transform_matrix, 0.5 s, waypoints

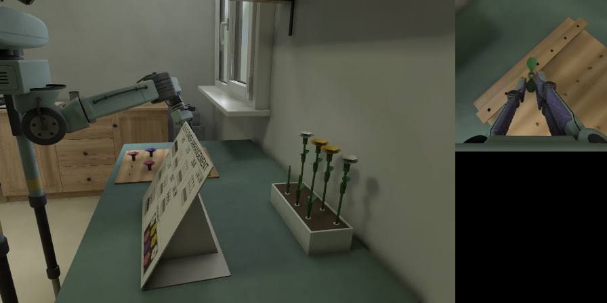R 688 394 96, 37 -35 -86, -70 -72 -1, 18. Base. Camera 567 -929 465, 20 93 -31, 98 -21 2
matrix: 0.616 -0.698 0.365 0.688 -0.604 -0.716 -0.349 0.394 0.505 -0.005 -0.863 0.096; gripper: 0.018
base: 0.000 0.000 0.000

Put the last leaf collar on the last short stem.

matrix: 0.846 -0.224 0.484 0.748 -0.193 -0.975 -0.114 0.214 0.498 0.003 -0.867 0.135; gripper: 0.015
